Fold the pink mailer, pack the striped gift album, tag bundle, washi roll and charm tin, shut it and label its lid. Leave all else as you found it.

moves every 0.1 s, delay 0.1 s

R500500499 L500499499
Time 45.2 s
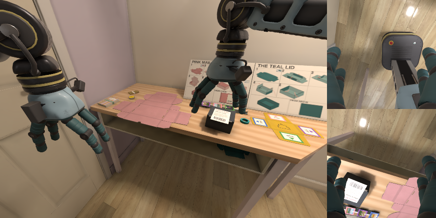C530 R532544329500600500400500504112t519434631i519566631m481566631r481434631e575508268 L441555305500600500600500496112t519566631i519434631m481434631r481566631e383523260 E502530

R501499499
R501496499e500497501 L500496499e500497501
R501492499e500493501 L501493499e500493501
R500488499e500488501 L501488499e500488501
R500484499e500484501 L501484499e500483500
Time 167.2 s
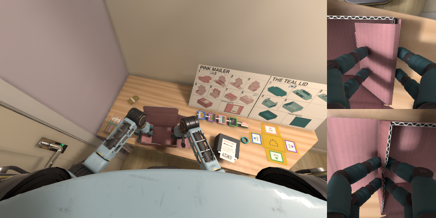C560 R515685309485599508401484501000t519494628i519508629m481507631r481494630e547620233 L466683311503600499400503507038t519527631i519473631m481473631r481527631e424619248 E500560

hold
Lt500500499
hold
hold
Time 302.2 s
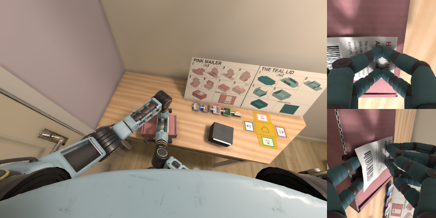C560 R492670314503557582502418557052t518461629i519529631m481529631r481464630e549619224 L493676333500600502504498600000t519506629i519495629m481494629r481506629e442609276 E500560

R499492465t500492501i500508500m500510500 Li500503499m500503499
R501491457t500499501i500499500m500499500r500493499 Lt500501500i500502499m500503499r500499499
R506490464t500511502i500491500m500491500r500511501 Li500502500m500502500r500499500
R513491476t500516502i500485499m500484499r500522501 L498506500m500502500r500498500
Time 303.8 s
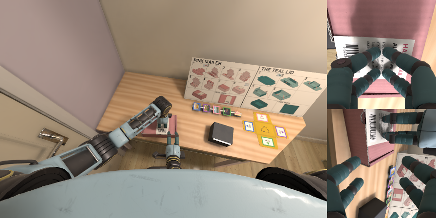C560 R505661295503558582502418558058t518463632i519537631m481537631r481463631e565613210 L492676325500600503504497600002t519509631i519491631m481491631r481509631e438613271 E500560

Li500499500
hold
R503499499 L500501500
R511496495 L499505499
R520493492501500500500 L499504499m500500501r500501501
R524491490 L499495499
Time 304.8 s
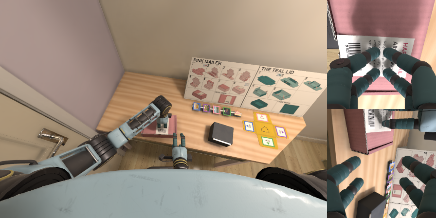C560 R512659292502558582502418557058t518463632i519537631m481537631r481463631e573609206 L492674324500600503504497600003t518510631i519490631m481490632r481510632e436613269 E500560

L498517479
R500500499 L499515490
hold
hold
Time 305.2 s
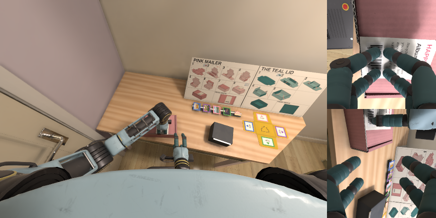C560 R513658292503557582502418557058t518463632i519537631m481537631r481463631e574609207 L492676317500600504503496600002t518510631i519492630m481492630r481510631e434615266 E500560

Lm500497502
Lt501499500i500497502
Lm500496503r500499501
Li500496503
Lm500495503
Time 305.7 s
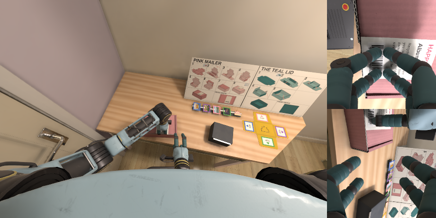C560 R513658292503557582502418557058t518463632i519537631m481537631r481463631e574609207 L492676317500600504504496600001t519509631i519493630m481493630r481510631e434615266 E500560

Li500495503m500494503
Li500494503
Lm500493503
R500500502 Li500493503
Lm500492503
Li500492504r500499500
Lm500491504
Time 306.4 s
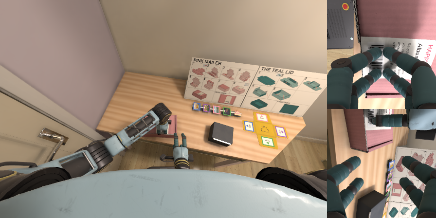C560 R513658293503557582502418557058t518463632i519537631m481537631r481463631e574609207 L492676317500600504503496600000t519509631i519493630m481493630r481510631e434616266 E500560

Li500492504
Li500491504
Lt499503500i500488504m500488504r500502500
L498495500t499514500i500474502m500473502r500515499
L496477500500499500500t500523500i500460500m500459500r500527499
L484465502500496500500t500520500i500458498m500457498r500522499
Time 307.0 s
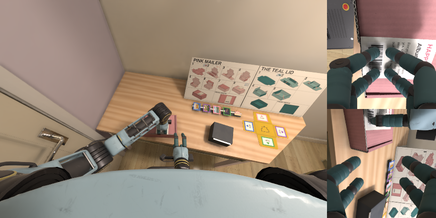C560 R513658292503557582502418557058t518463632i519537631m481537631r481463631e574609207 L492676316500600503503497600017t518517631i519484632m481484632r481516631e434615265 E500560

R500500499 L469461504500492500500i500480498m500479497r500513500e478500496
L453466506499488500500i500502499m500502499e472500493
L444472507498486500500i500511500m500512500
L439475508498484500500i500511501m500512501
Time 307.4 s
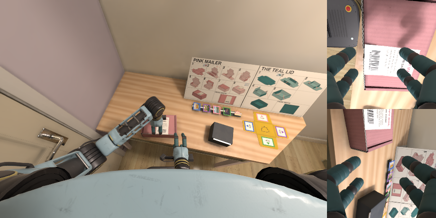C560 R513658292503557582502418557058t518463632i519537631m481537631r481463631e574609207 L483665317500600503495497600059t518533631i519458631m481457630r481533631e428615264 E500560

L437476509498484500500
L436477509498484500500
L437477509498484500500
L451482506499487500500e478495493
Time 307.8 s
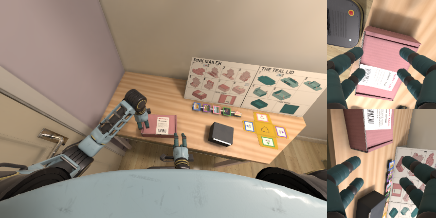C560 R513658292503557582502418557058t518463632i519537631m481537631r481463631e574609207 L464657320501600501478499598051t518533631i519466631m481466631r481533631e417615261 E500560

L469488503
hold
hold
hold
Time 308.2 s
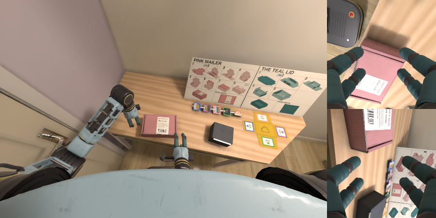C560 R513658292503557582502418557058t518463632i519537631m481537631r481463631e574609207 L454654322501600500469500595050t518533631i519467631m481467631r481533631e411613259 E500560

hold
L511504497500503501500t500498500i500503500m500502500r500498500
L522508495500505501500t500495500i500505500m500505500r500495500
L531511493501508500500i500505500
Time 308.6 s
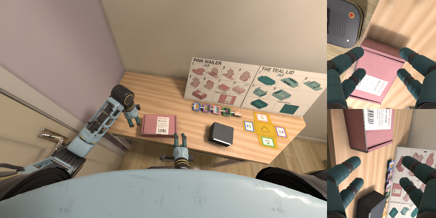C560 R513658292503557582502418557058t518463632i519537631m481537631r481463631e574609207 L455654321500600500470500596049t518532631i519468631m481467631r481533631e412613259 E500560

L535512492501509500500t500495500i500506500m500505500r500495500
L536513491501509500500t500495500i500506500m500505500r500495500
L536513491501509500500t500495500i500506500m500505500r500495500
L535513491501509500500t500495500i500506500m500505500r500495500
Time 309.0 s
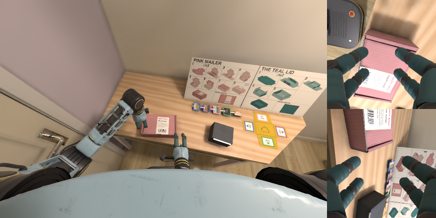C560 R513658292503557582502418557058t518463632i519537631m481537631r481463631e574609207 L465658319500600501479499598036t518526631i519474632m481473631r481527631e416614261 E500560

L535513491501510500500t500495500i500506500m500505500r500495500
L535513491501510500500t500495500i500506500m500505500r500495500e520503502
L536513492501509500500t500495500i500506500m500505500r500495500e521503502
L536513492501509499500t500495500i500506500m500505500r500495500e522503502
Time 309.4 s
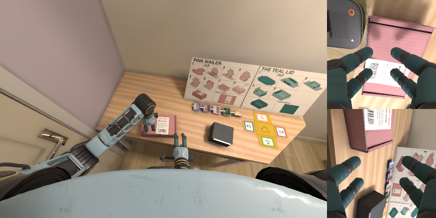C560 R513658292503557582502418557058t518463632i519537631m481537631r481463631e574609207 L476662317499600502489498599023t518520631i519481631m481479631r481521631e421615262 E500560

L536513491501509499500t500495500i500506500m500505500r500495500
L535513491501510499500t500495500i500506500m500505500r500495500
L533514492502509500500t500495500i500505500m500505500r500495500
L524519494t500495500m500505500r500495500
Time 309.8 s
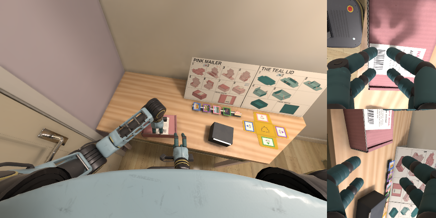C560 R513658292503557582502418557058t518463632i519537631m481537631r481463631e574609207 L487667314500600502499498600010t518514631i519488632m481484631r481516631e428616263 E500560

L515525496501504500500m500505500r500495500
L506526498t500498499i500505498m500504499r500496499
L501523498t500495498i500509496m500508497r500492497
L499517499500500499500t500500501i500500499m500501500r500499500
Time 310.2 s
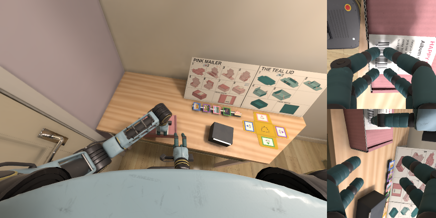C560 R513658292503557582502418557058t518463632i519537631m481537631r481463631e574609207 L492674313500600503504497600002t518509631i519492631m481490631r481511631e432616264 E500560

L499513499t500501501i500497501m500500501r500500501
hold
Li500496502
Li500495502m500497502
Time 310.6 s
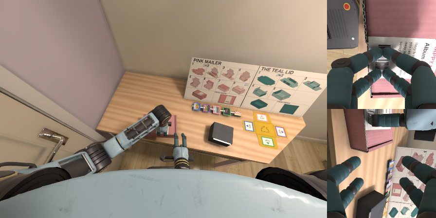C560 R513658293503557582502418557058t518463632i519537631m481537631r481463631e574609207 L492676314501600504504496600000t518509631i519494629m481493630r481509631e433616264 E500560

Li500494503m500496503
Lt500502501
Li500493503m500495503
Li500492503
Li500491504m500494503
L499505500t500509501i500484503m500487503r500507500
L498489500t500523500i500469502m500472502r500522499
L493472501500498501500t500530499i500459500m500462500r500527499
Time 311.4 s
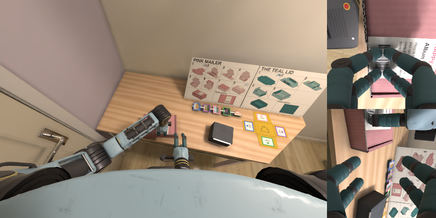C560 R513658293503557582502418557058t518463632i519537631m481537631r481463631e574609207 L492676314501600504504496600005t519513631i519492629m481492630r481512631e433616264 E500560

L479463503499494500500t500525498i500460498m500462499r500519500e485500497
L464461506499490500500t500507500i500488499m500488499r500508500
L450468509499487500500t500497500i500505500m500504500
L442473511499485500500t500494501i500512501m500510500
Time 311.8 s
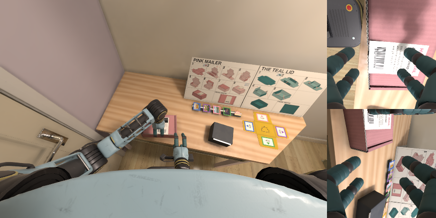C560 R513658292503557582502418557058t518463632i519537631m481537631r481463631e574609207 L485666315501600503498497600067t519538631i519455630m481457631r481533631e429616263 E500560

L438476512498484500500m500508500
L437476513498484500500i500505500
L437476513498484500500e470494493
L440478512498485501500
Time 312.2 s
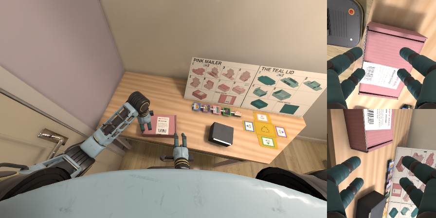C560 R513658292503557582502418557058t518463632i519537631m481537631r481463631e574609207 L467659319501600501481499598052t519533631i519466631m481466631r481533631e418615261 E500560

L456484508499489501500
L474490504
L490496501500497501500
hold
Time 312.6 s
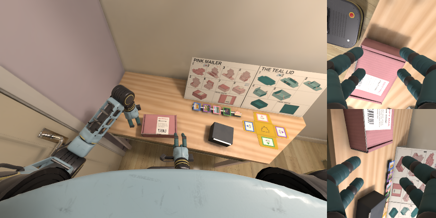C560 R513658292503557582502418557058t518463632i519537631m481537631r481463631e574609207 L454654321501600500470500595051t519533631i519466631m481467631r481533631e412613259 E500560

hold
hold
hold
hold
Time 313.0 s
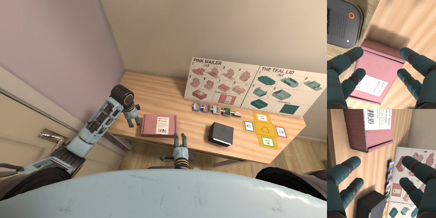C560 R513658292503557582502418557058t518463632i519537631m481537631r481463631e574609207 L453654321500600500469500595051t519533631i519466631m481467631r481533631e411613259 E500560

hold
hold
hold
hold
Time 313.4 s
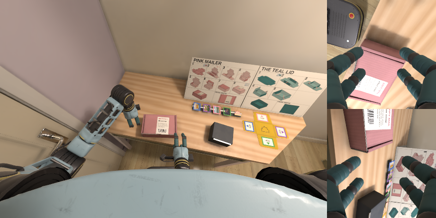C560 R513658292503557582502418557058t518463632i519537631m481537631r481463631e574609207 L453654321500600500469500595051t519533631i519466631m481467631r481533631e411613259 E500560

hold
hold
hold
hold
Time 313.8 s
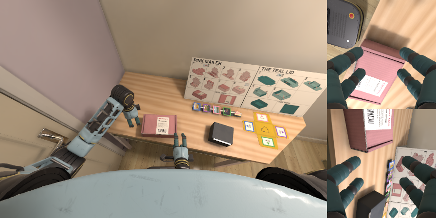C560 R513658292503557582502418557058t518463632i519537631m481537631r481463631e574609207 L453654321500600500469500595051t519533631i519466631m481467631r481533631e411613259 E500560

done
